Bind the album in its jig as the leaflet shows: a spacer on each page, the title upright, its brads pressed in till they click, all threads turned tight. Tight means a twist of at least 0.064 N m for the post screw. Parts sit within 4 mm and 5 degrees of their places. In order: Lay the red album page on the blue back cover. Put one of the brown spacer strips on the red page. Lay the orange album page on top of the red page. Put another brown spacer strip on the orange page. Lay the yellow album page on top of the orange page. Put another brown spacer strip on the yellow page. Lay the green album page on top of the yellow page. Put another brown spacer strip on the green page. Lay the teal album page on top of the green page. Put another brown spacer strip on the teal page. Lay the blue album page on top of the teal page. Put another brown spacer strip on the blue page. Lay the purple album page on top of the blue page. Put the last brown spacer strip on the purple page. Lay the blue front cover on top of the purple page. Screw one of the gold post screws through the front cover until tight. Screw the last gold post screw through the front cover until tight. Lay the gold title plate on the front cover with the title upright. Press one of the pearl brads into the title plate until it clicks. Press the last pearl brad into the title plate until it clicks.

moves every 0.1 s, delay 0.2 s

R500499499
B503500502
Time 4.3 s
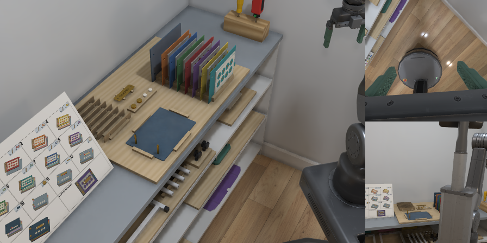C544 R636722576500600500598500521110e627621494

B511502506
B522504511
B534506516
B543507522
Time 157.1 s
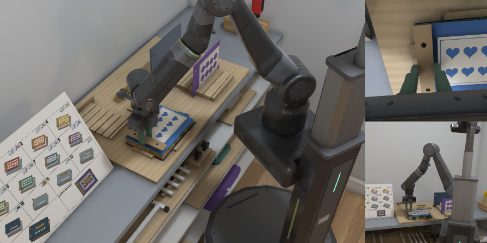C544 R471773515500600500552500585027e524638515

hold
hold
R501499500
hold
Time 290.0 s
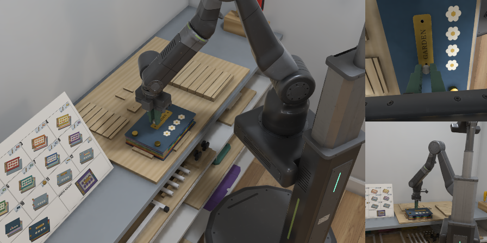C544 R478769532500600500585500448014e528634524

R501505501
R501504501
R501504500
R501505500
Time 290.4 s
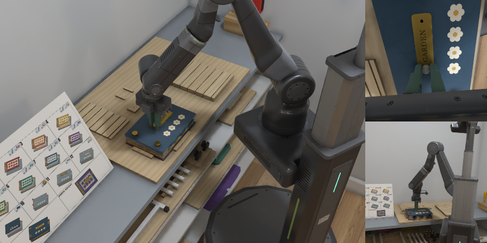C544 R478772532500600500585500448014e526635523

R501504501
hold
hold
R501502501
R501500501
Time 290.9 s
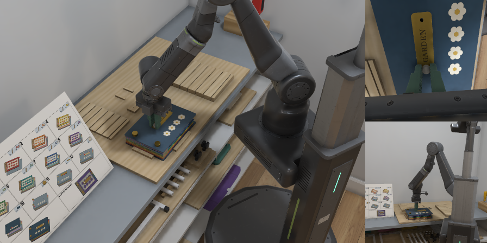C544 R478773531500600500585500448014e526635523

R501498501
R501497501
R501497501
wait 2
R501499501
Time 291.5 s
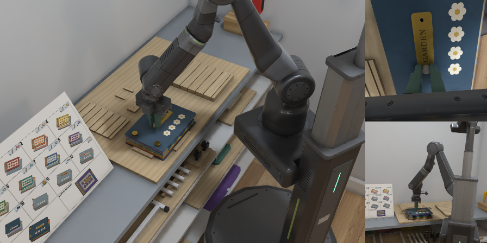C544 R478772531500600500585500448014e526635523

R501500501
hold
R501500501500500500513
hold
hold
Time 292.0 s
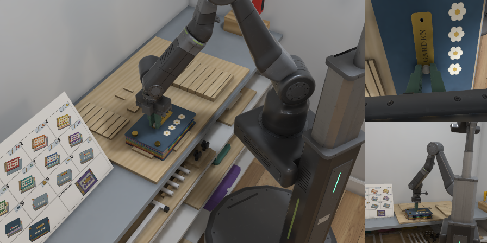C544 R478773531500600500585500448014e526635523

hold
hold
R501500500
hold
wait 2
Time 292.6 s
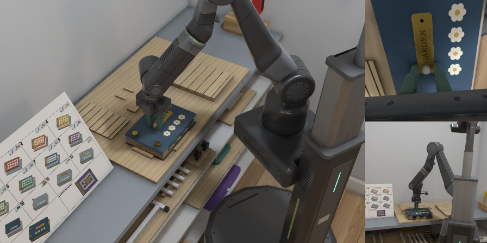C544 R478773532500600500585500448027e526635523

R500493500
R500487502
R500483509
R499483518
R496487533
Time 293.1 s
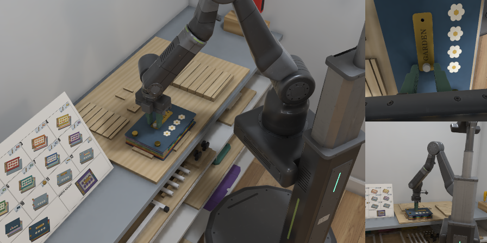C544 R478769532500600500585500448027e529633525

R495494548
R494498557
R493501560
R494506560
